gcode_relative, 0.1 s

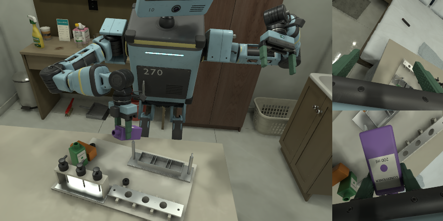R 485 -126 208, 32 5 -95, 60 76 24, 47. L 384 404 481, 79 -1 -61, 18 -95 24, 110. Base. Camera 1150 35 807, -81 -1 -58, -5 100 6

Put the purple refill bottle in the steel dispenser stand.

T1 G91 G1 X-1.3 Y15.7 Z-5.7 A-3.6 B-5.7 C2.1 S43.0
